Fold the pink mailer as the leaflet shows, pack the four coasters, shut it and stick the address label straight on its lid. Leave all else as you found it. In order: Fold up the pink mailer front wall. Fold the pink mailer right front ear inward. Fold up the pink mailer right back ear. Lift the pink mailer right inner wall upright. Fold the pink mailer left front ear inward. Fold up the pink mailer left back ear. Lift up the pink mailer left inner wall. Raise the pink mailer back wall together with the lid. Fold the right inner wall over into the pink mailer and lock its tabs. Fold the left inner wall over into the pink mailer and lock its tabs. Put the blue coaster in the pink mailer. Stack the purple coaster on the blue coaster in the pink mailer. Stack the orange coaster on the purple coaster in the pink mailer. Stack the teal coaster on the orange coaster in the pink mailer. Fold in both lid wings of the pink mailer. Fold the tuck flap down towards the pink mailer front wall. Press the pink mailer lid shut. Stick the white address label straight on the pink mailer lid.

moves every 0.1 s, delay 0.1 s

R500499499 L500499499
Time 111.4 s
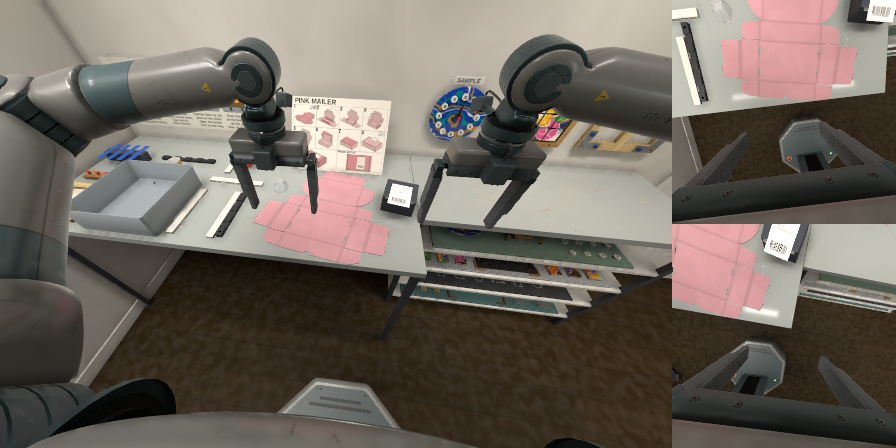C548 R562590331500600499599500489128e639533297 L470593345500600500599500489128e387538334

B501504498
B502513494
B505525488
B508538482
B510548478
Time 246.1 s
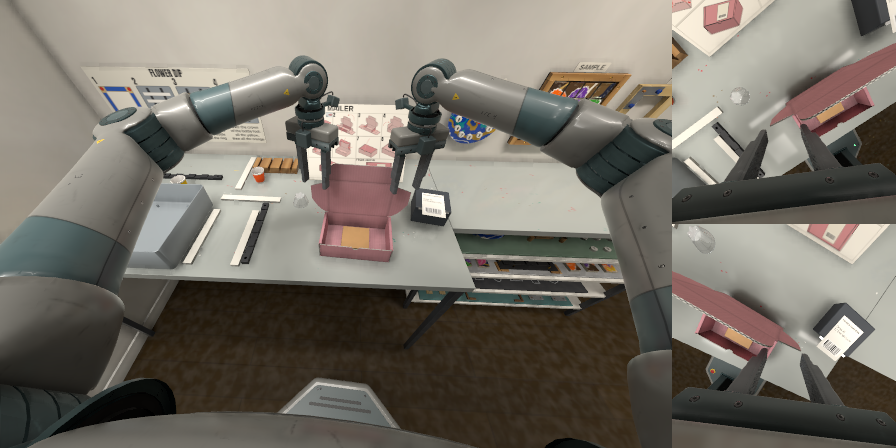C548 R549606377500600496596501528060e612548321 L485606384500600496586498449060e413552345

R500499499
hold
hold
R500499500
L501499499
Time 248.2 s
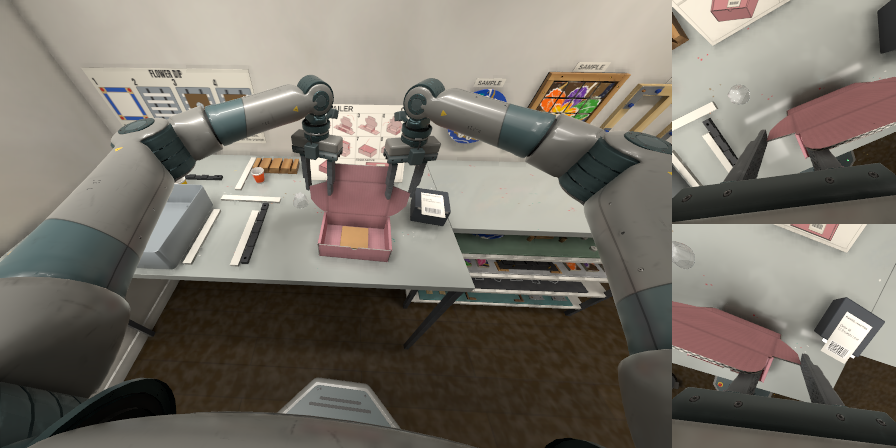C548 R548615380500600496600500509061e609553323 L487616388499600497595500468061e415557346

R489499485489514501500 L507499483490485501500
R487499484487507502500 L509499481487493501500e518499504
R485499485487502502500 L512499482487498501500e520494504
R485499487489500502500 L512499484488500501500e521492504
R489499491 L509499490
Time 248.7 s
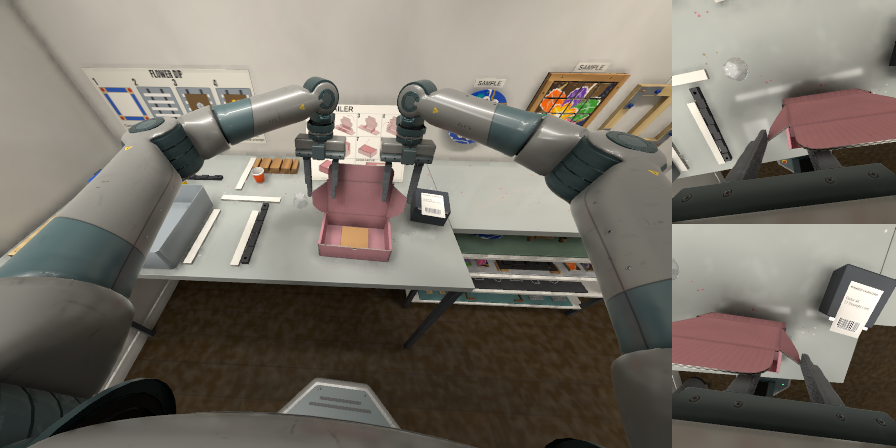C548 R544615375499598481599499488061e604554326 L490615381497598482599501489061e420556347

hold
R497499498499500501500 L502499497499500499500
hold
R499499499
hold
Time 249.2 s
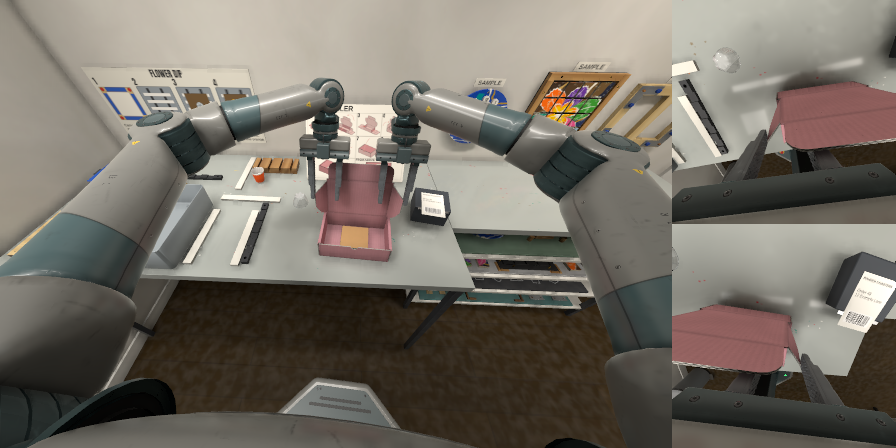C548 R542615373498597475599500489061e601554327 L492615379497597476599500489061e423555348

R499499499500500500460 L500499499499500500460
R498498499498500501460 L499498499498500500460
R498498498497500501460 L499498498497500500460e505494501
R498498496498500501479 L499498496498500500479e503492501
R498498494 L499498495
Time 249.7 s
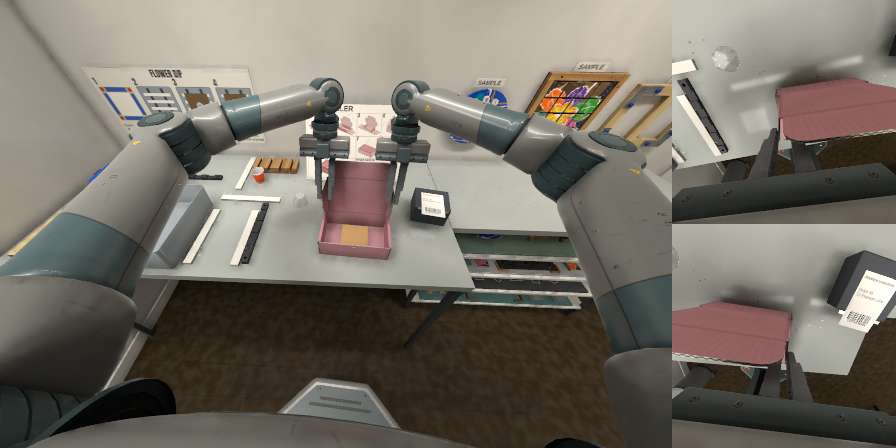C548 R541615373497596473599500489009e600554327 L492615379497596474599500489021e424554348

L499498495
R499500494503502499500 L500500494503499500500
R498503491509504498500 L501503491510496500500
R497507485517506497500 L501507485517494499500
R496511480525505496500 L499511479525495498500e465497492
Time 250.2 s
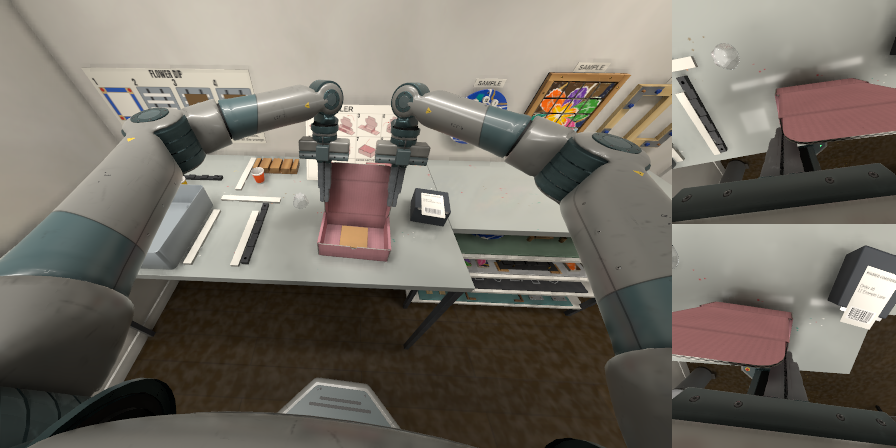C548 R541616371497597477599500487002e603555326 L492616377497597477599501490002e421553347

R496515476530504496500 L498515476530496497500
R497520476534502496500 L497521476534498497500
R497525476536501496500 L497525476536499497500
R498529478537499495500 L496529478537501497500
R499529481537497494500e504524496 L496530482537502498500e497524499
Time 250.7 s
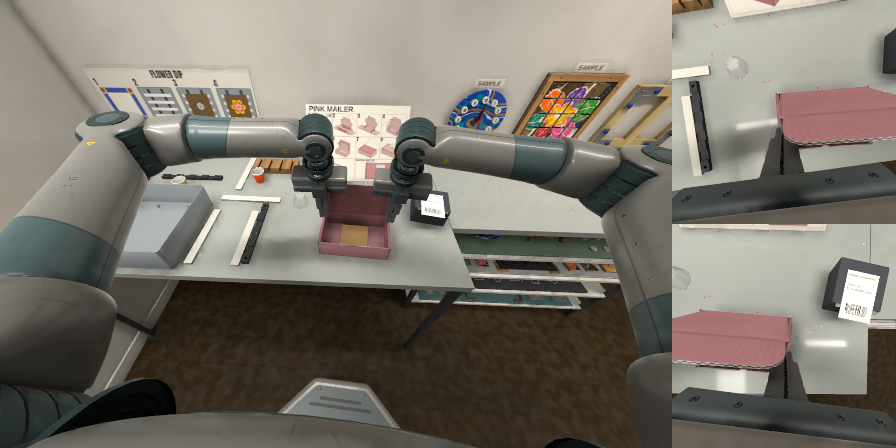C548 R539624362503597523598501482002e617557319 L491624368503597524600499495002e405554344

R500526486533496494500e496518501 L497526487533504498500e508519502
R500521490527496495500e491518504 L498522491528504499500e512518503
R500513494518497497500 L499514495518503500500e511517502
Le505511501
L500501499503500500500
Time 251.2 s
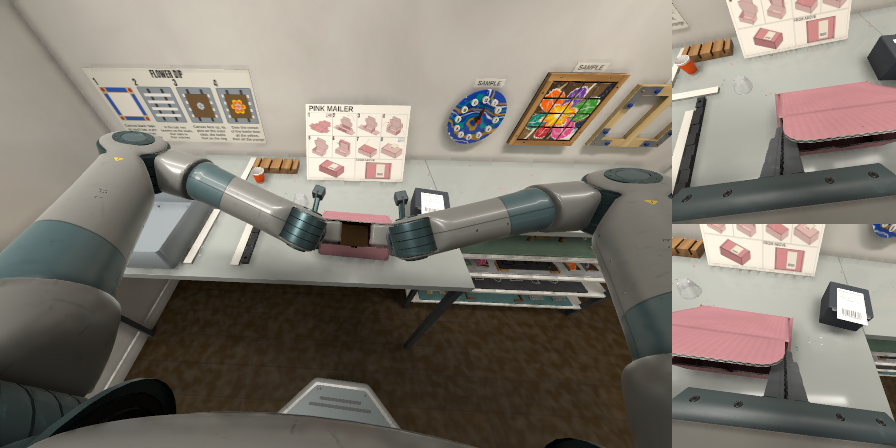C548 R539635357508576564599500488002e616566318 L490635363508576565599500489002e407562344

L500500499
hold
R500498499500500500500
hold
L499498499499500500540
L498495497496500501540
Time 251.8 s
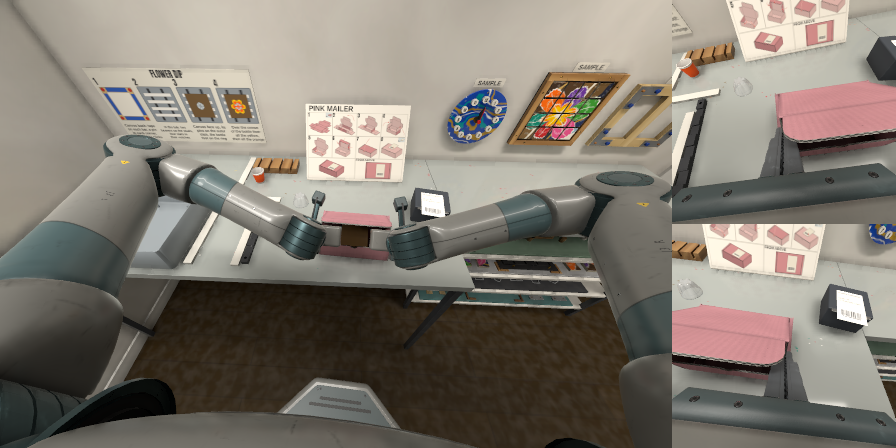C548 R539635356508575566599500488002e616567318 L490635362508574567599500488002e407563344

L491491493491500501540
L474487486485500502540
L456487484481501500540
L443492492481503497540
R499499499 L445496506481506492533
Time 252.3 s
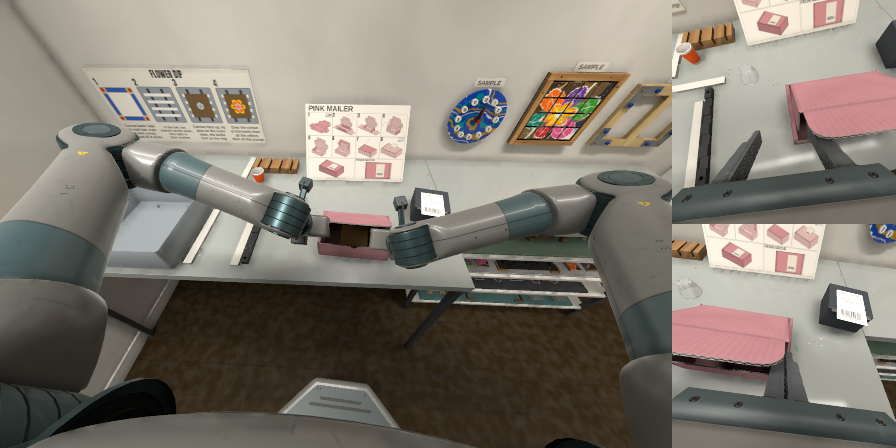C548 R539635356508575566599500488002e616566318 L479631358507585552599499488098e397556340

L463495521478510489500
L485490533474512486500e462499473
L504486538472514486500e491514493
L514485538472515486500e514518511
R501500500 L531488533477516488500
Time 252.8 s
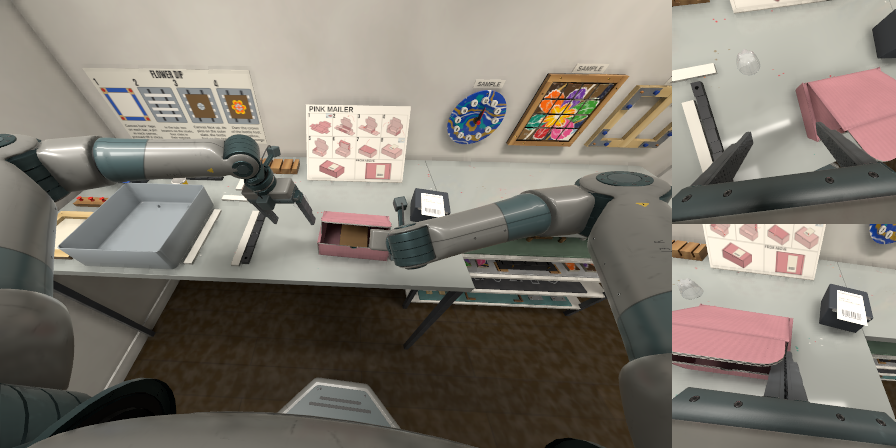C548 R539636356508575566599500488002e617567319 L469629370528595515594476477116e373554325

L549492529483516491500
L564498523489515495500
L570503519493513497500
L571508515497511498500
L570512512499510498500
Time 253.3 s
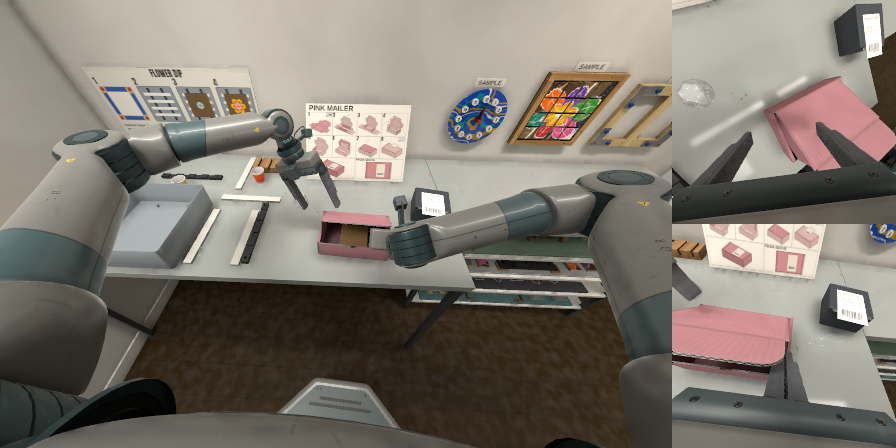C548 R539635356508575565599500488002e616566318 L491627382538591485584460464116e395559339

L570514510501509498500e571512520
L569516508501508497500e571511516
L554520502502506498500e554514509
L535524494501504499500e534518503
L515519491e514514500
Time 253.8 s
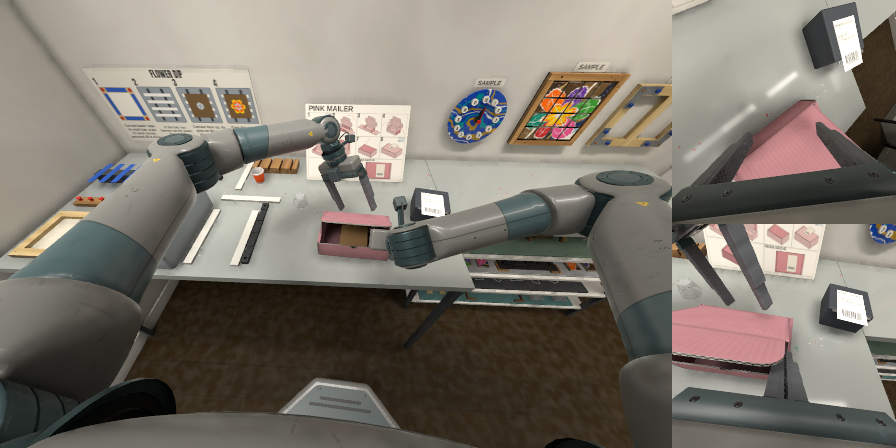C548 R539635356508575566599500488002e616566318 L519634386538590479577457454116e424565347

hold
L500502497
L499501498501500500500
hold
hold
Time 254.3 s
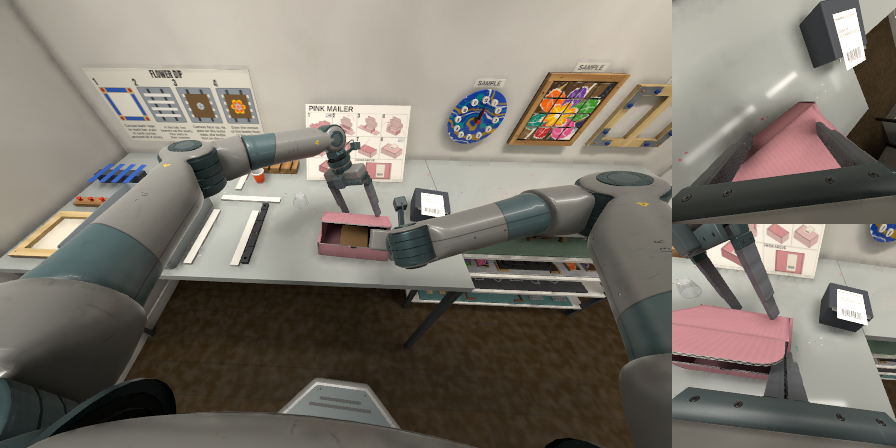C548 R539635356508575565599500488002e616567318 L522638384539590480577456453116e427568347

R498494498500500500540
R496489494497499500540
R494476479492493496540
R492464465487486491540
R489453459485478486531
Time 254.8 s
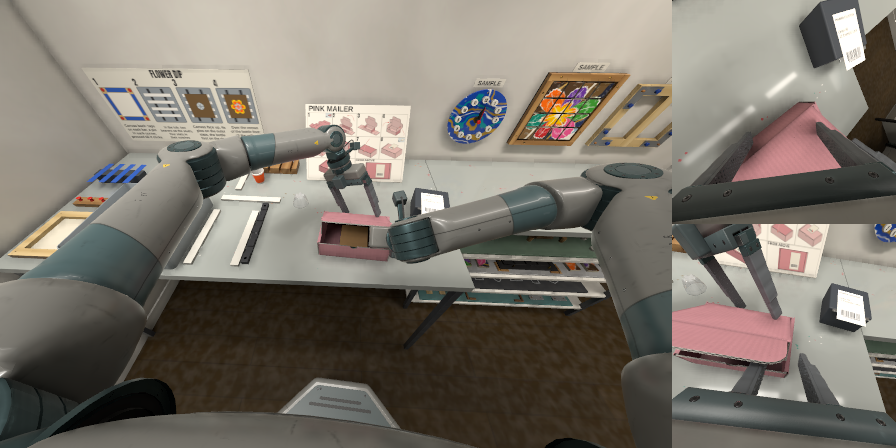C548 R538630352507579561600497493067e616563319 L522638384539590480576456453116e427568347

R485448462485473484500
R478447474488470482500
R472449489490470482500
R464456509493472483500
R458466526495475486500
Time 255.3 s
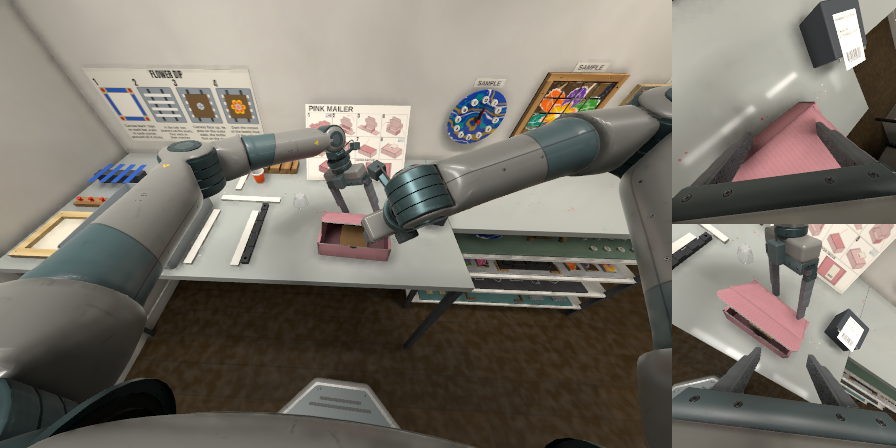C548 R529609342506588548590475535084e609537322 L522638384539590480577456453116e427568348

R460482535498478489500 L500500499
R466496536499482491500
R479502525500489494500
hold
R498500502501498500500
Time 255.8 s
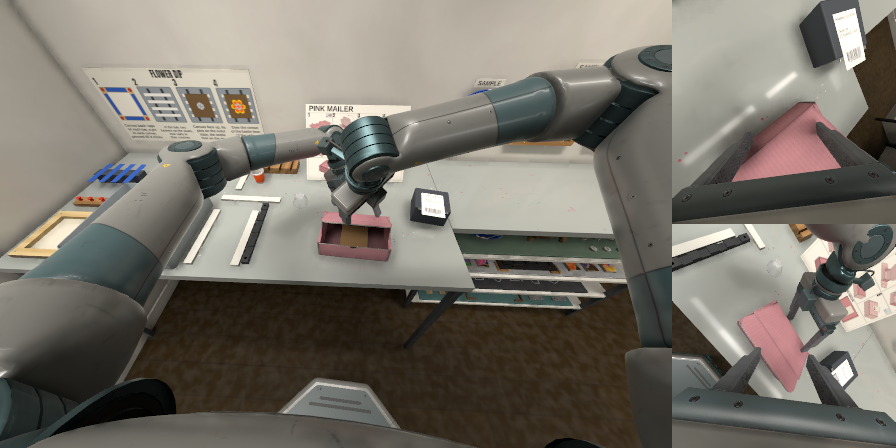C548 R515603355506589546572464559084e595528326 L522638384539590480576456453116e428568347

hold
hold
R500500499
hold
R501503502500501500500 L500499497
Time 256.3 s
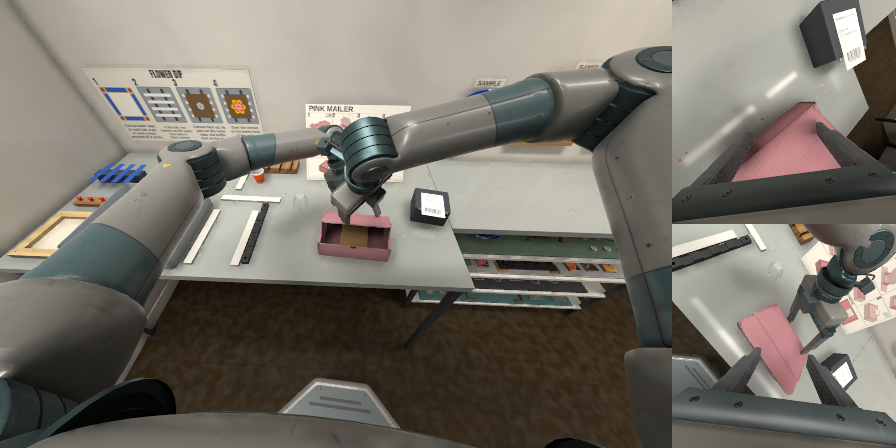C548 R515603355505588547572464560084e594529327 L522638384539590480577456453116e427568347

R502507505 L499498496
R502512503 L499498495
R500514499 L499497496
R500515496
R500517497 L500498497
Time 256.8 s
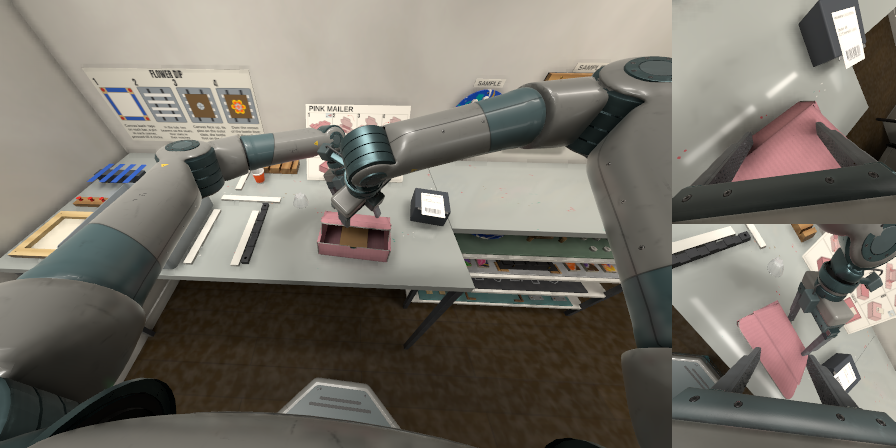C548 R515607356505589546572465559084e594531327 L522638383539590480577457453116e427568348

R501518498
R501519499
R501522501 L501499497499500500500
R501524502
R501519504
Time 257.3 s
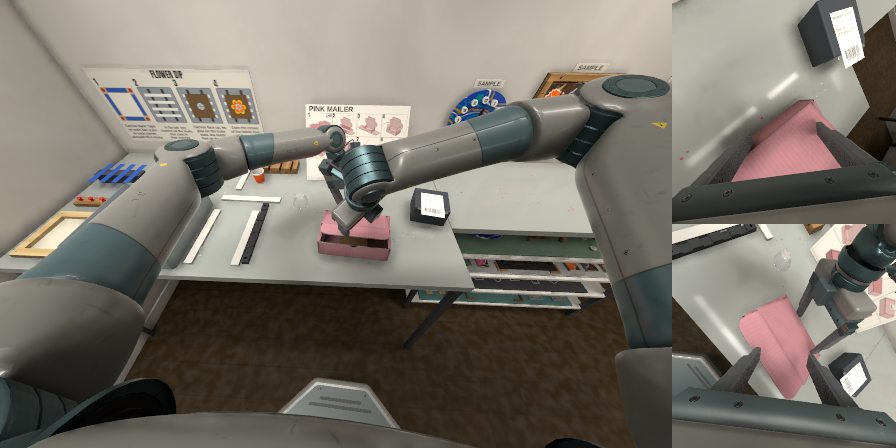C548 R515615353505589544572466561085e594536329 L522638384539590481576457451117e426567348

hold
hold
R501501505
hold
hold
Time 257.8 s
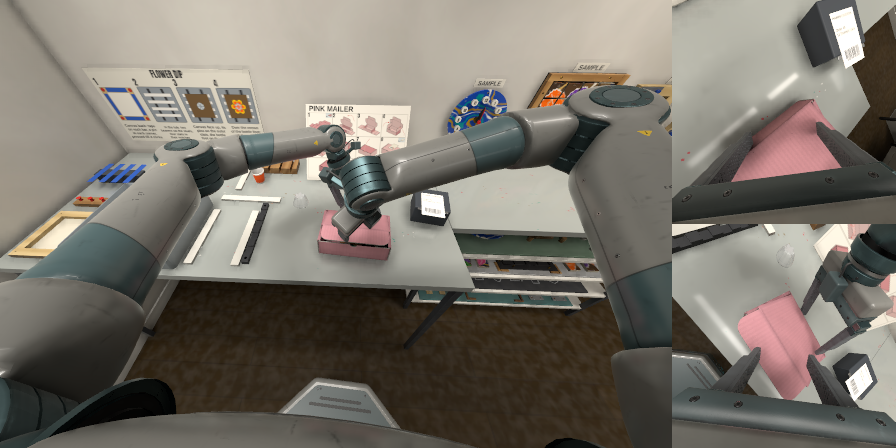C548 R515619353505590544572466561085e594539329 L522638384539590482576458450117e426567347

hold
hold
R502498502509502499500
R502497500516503498500
R501497499521503497500
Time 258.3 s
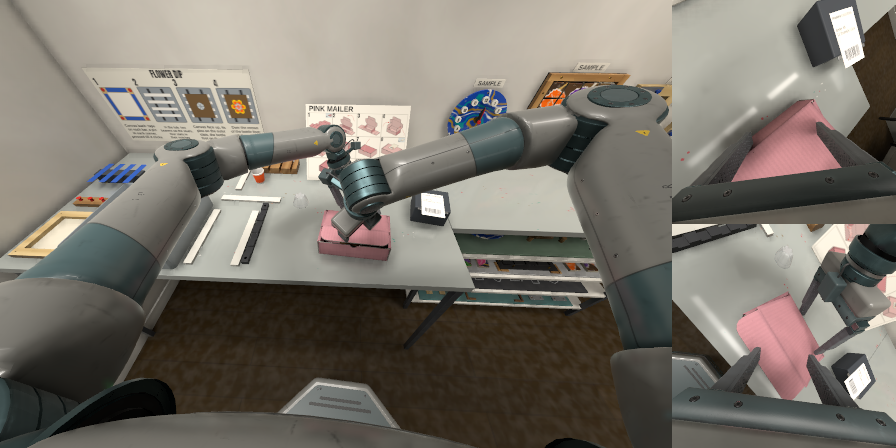C548 R515618353505588548572464559085e593539329 L522638384538590481576458451117e426567347

R500498498522502497500
R500500499519501497500
R500503501515501498500
R501507503
R501509504
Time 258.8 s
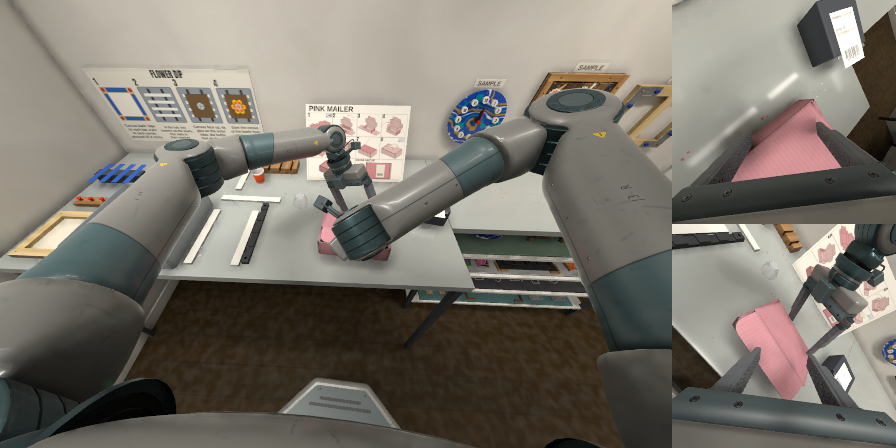C548 R515618351508573567571448548085e585541332 L522638384539590481576457451117e426567348

R501511506
R501510507
R501507506
R501503504
R501500502503501500500
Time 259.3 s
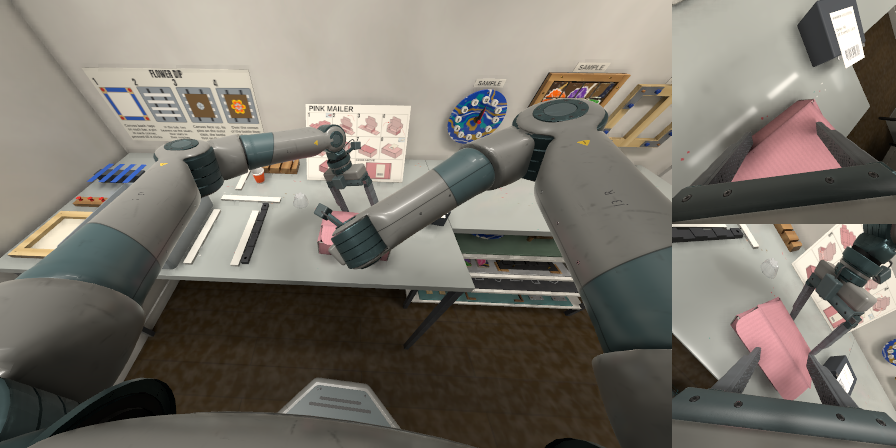C548 R515623352509572569571447547084e583545332 L522638383538590481576458451117e426567347

hold
hold
hold
R500503504
R501507507
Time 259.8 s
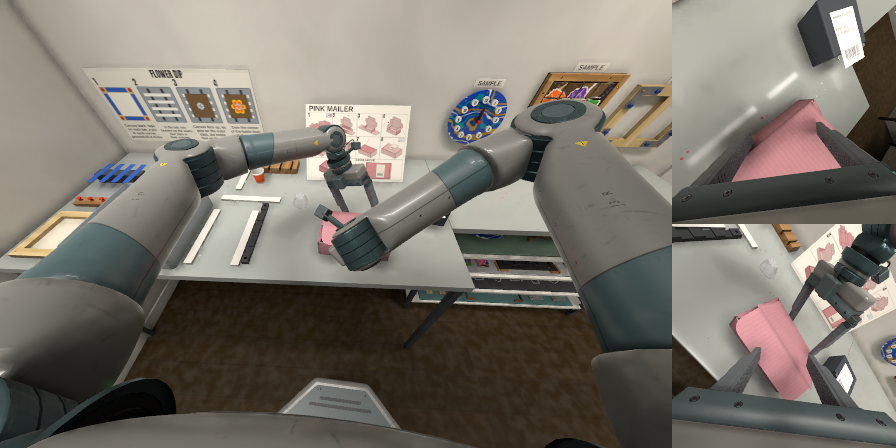C548 R515623352509572569571447546084e583545332 L522638383538590481576457451117e426567347

R501510510499500500500
R502510511497501500500
R502508511494501501500
R502507511492501501500
R502505512490500501500
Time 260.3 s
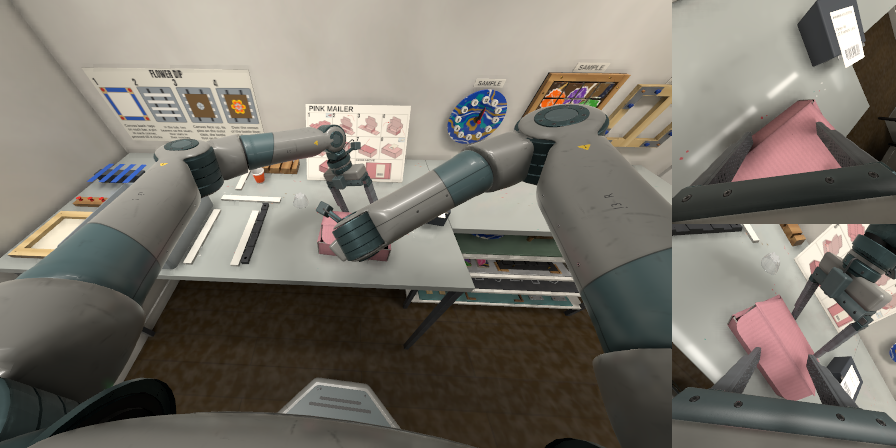C548 R515627356509575565571450549084e585547332 L522638383538590481576457451117e426567347

R502504512488500502500
R502503511487501502500
R503504511487501502500
R502503511487501502500
R502503510488501502500
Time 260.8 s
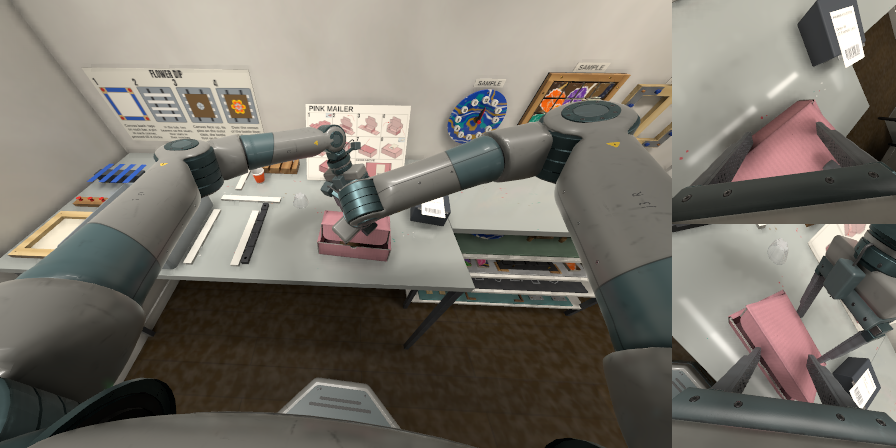C548 R516629360506587549572462558085e592545330 L522638383538590481576457451117e426567347

R501502507492501501500
hold
hold
hold
R500504500499500501500
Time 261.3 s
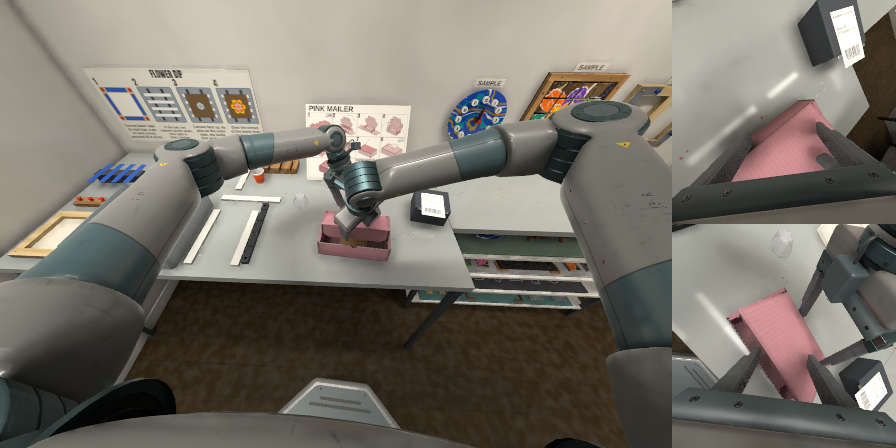C548 R516630362505592540573470561084e594544329 L522638383538590481576457451117e426567347

R499508499497500502500
R499509498497500504500
R500508497498499505500
R500507495499498506500
R500507495498498506500
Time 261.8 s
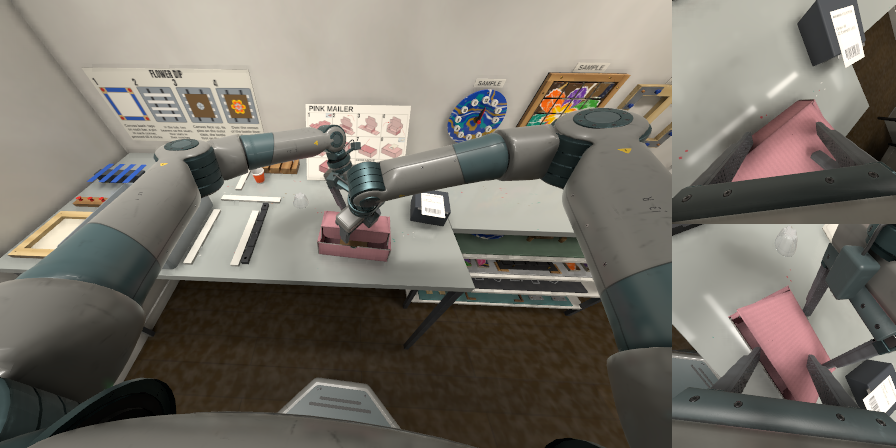C548 R516633362501593536573475563085e596547329 L522638383538590480576457451116e426567347

R500509494495495506500
R501510493492492507500 L501498499
R501511493491491509500 L499489504499501500500
R501510495491493511500 L496479510
R501510496491496512500 L483465515498498502500
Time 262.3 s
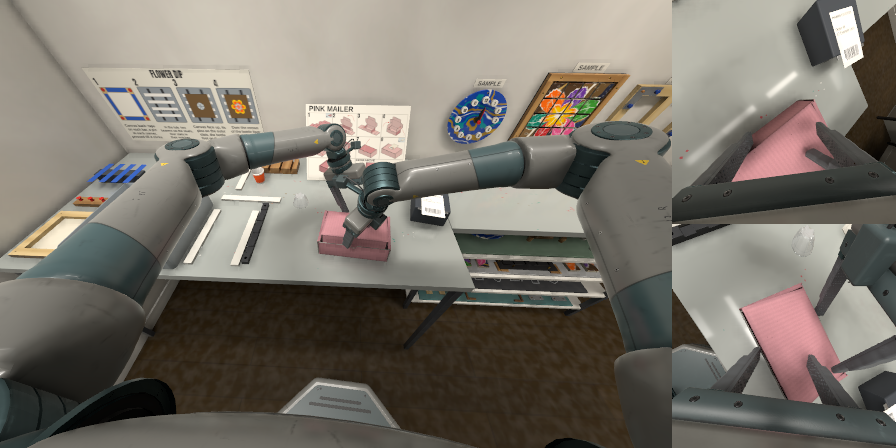C548 R516636360489595528568487572084e603550326 L522636384538590480576457451116e427567348

R501508497493498511500 L470459516497493506500
L460464515493486512500
L459475512490479517500
R500498498 L460486510489474521500
R500491499499502501500 L465492508489474521500
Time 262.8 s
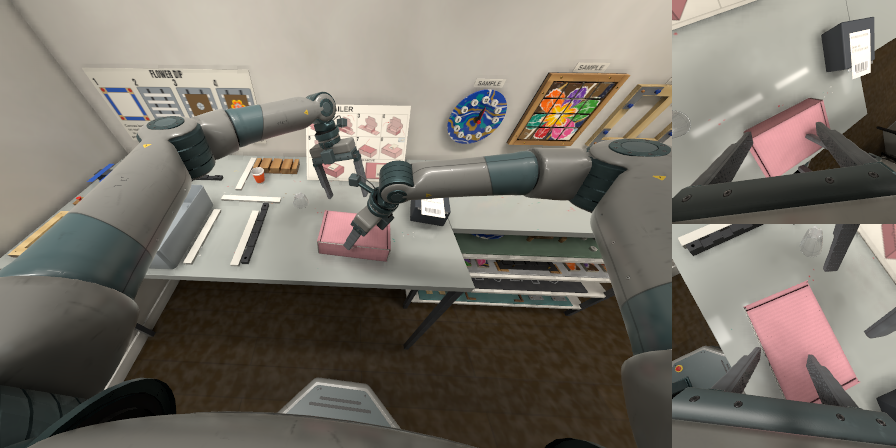C548 R516638359477595521567499575084e611555322 L508623390528593477589466470116e425557348

R499476502498513500500 L476495505492482515500
R499463505497525499500e488475506
R505461505497534501500e493475503 L496498499499498503500
R513468502498537504500e503481497
R521478499498537507500
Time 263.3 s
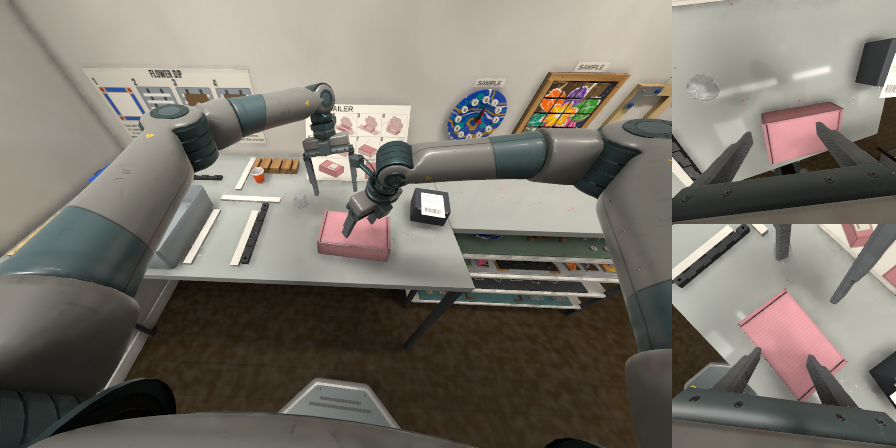C548 R517627360483596524586502551084e609548323 L500621392518595474598480492116e429552348

R527483497499537509500
R530486496499537509500
R530487495500537510500
R530487495500537510500
R529487495500537510500
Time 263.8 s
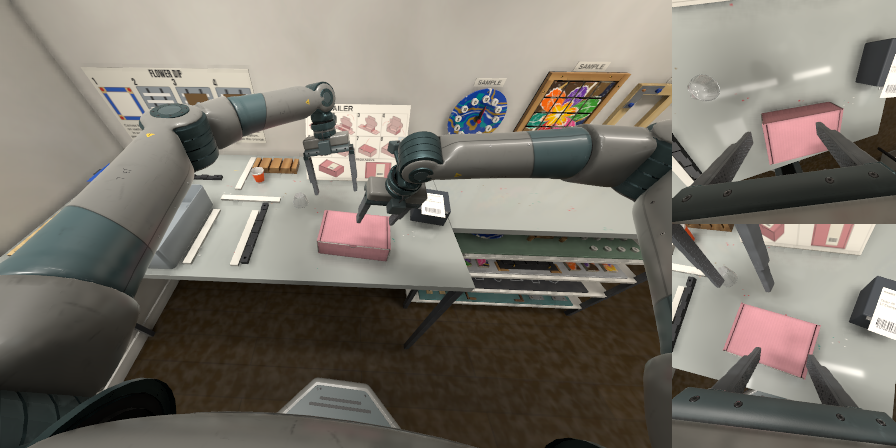C548 R529620359486594532599515497084e618545317 L500620392517595474598480491116e429552348

R530488496500537509500
R531489497500537510500
R533490499500537510500e522502483
R534493501501537510500e521502483
R535496506502537511500
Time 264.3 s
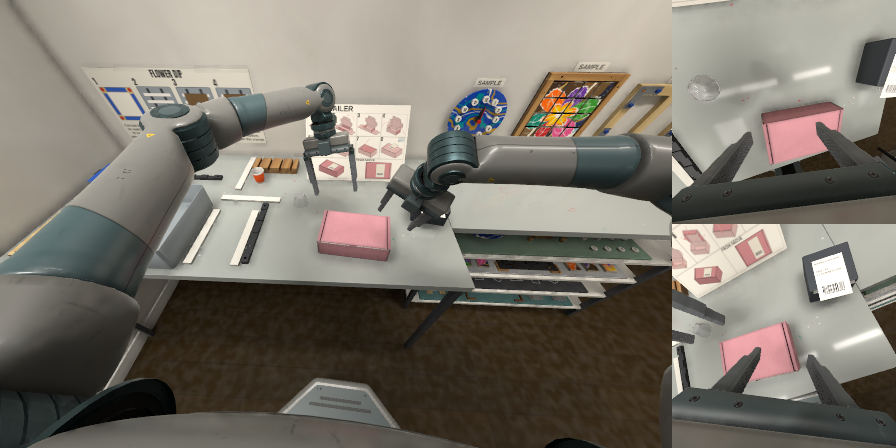C548 R543615358492592538578529445084e629547310 L500621392517595474598480491116e429552348

R538500510504537511500 L499500498
R541504515505536511500
R543508519506536511500
R544509522507536511500
R544510522507536510500
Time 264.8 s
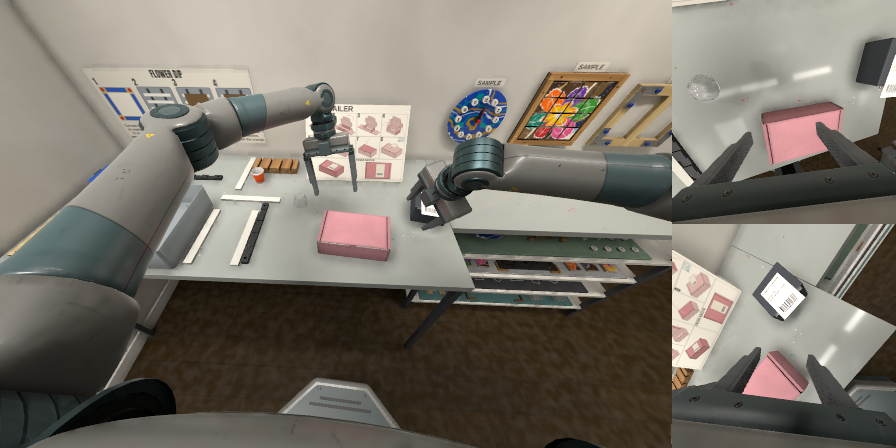C548 R561617365500589546531544416084e638552301 L500621392517595474598480491116e429552349

R544513522509535510500
R541519520512533509500e510522487
R531529514519525506500 L499499499
R518535506524515501500
R507528500520507499500
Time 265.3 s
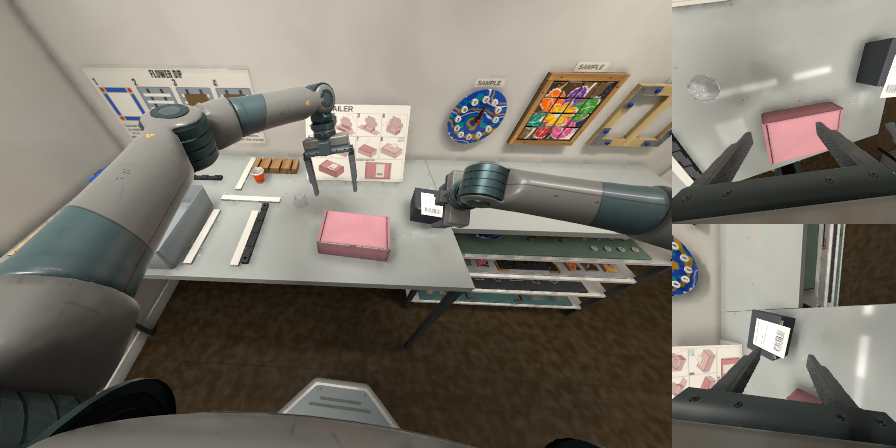C548 R578626373514580559484560422084e643561294 L500621392517595474598480491116e429552349

hold
R498502499504500499500
hold
hold
hold
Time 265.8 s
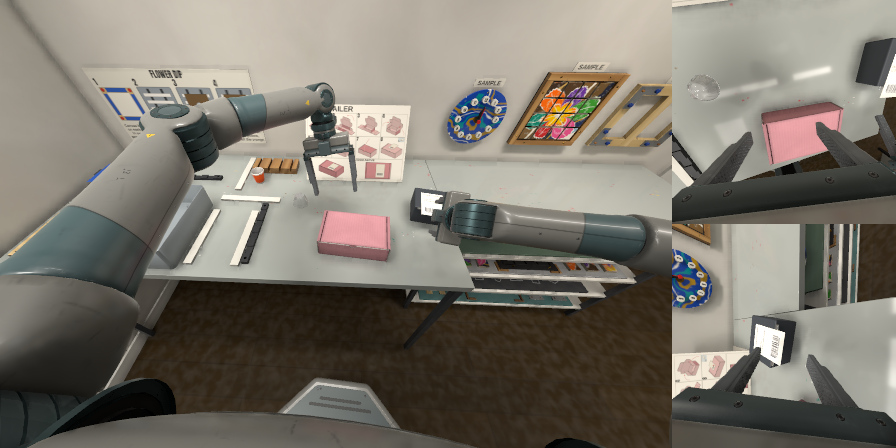C548 R579631373517571569483571432084e644570292 L500621392517595474598480491116e429552349

hold
hold
R499499498 L499499498
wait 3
R503506512500500500460 L499499499500500500460
R506513525500500500460 L499499499500500500460
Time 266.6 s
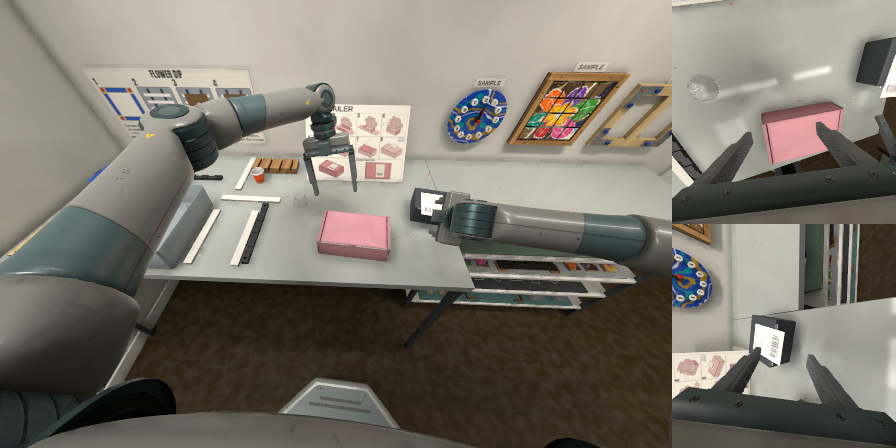C548 R579631373517571569483571431079e644570292 L500621392517595474598480491116e429552349

R507513533500500500476 L499499499500500500460
R507506532 L499499499500500500460
R505495523 L499499499500500500460
R502488513 L499498498500500500484
R500488504
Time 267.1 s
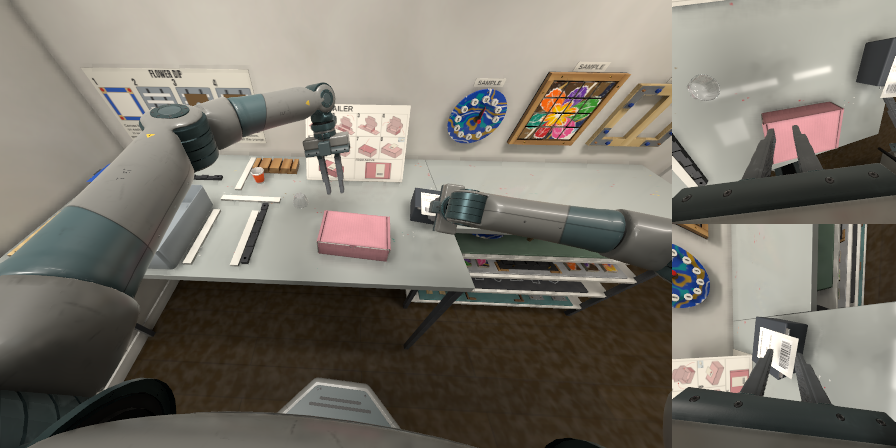C548 R582635385517571568483570431040e641572294 L500621392517595474598480491026e429552348

hold
hold
hold
R499499500500500500460
Re499498502
